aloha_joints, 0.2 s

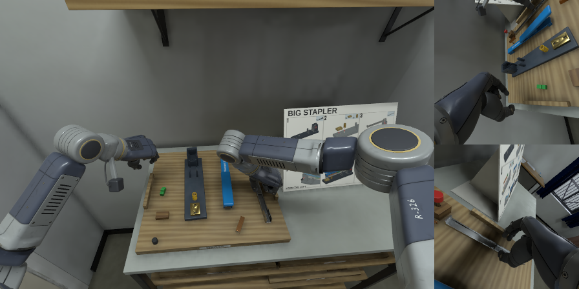R joints 6 91 -109 71 76 -103 144, 521 -103 72, 0 -1 -100, 18 -98 1, 31, tips 15 24 124, 24 70 125, 6 69 125, -9 40 65, -21 39 60. L joints 65 55 -63 107 57 -77 -35, 519 279 152, 32 27 -91, -64 76 0, 13, tips 15 -27 124, 15 -67 125, 6 -44 74, -10 -40 66, -21 -39 59. Torso joints 561. Base. Camera 118 10 610, 75 7 -66, 10 -100 0
[1.140, 0.964, -1.104, 1.866, 0.989, -1.352, -0.603, 0.14, 0.015, -0.027, 0.124, 0.015, -0.067, 0.125, 0.006, -0.044, 0.074, -0.010, -0.040, 0.066, -0.021, -0.039, 0.059, 0.101, 1.590, -1.904, 1.242, 1.324, -1.797, 2.520, 0.32, 0.015, 0.024, 0.124, 0.024, 0.070, 0.125, 0.006, 0.069, 0.125, -0.009, 0.040, 0.065, -0.021, 0.039, 0.060, 0.561, 0.000, 0.000, 0.000]

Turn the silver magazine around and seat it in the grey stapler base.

[1.141, 0.964, -1.104, 1.867, 0.989, -1.353, -0.603, 0.14, 0.015, -0.027, 0.124, 0.015, -0.067, 0.125, 0.006, -0.044, 0.074, -0.010, -0.040, 0.066, -0.021, -0.039, 0.059, 0.073, 1.576, -1.903, 1.163, 1.312, -1.788, 2.480, 0.33, 0.015, 0.024, 0.124, 0.024, 0.070, 0.125, 0.006, 0.069, 0.125, -0.009, 0.040, 0.065, -0.021, 0.039, 0.059, 0.561, 0.000, 0.000, 0.000]
